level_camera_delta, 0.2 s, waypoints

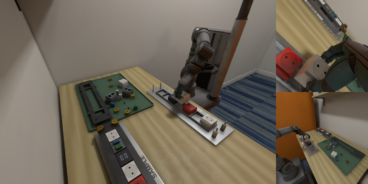R 212 365 516, 0 100 -1, -85 0 -52, 46, tips 13 11 104, 17 69 105, 4 70 105. Base. Camera 453, -2 55 83, 100 3 0

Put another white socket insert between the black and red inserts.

R502503500500499500485t502525495i500484498m500490498 B500500500
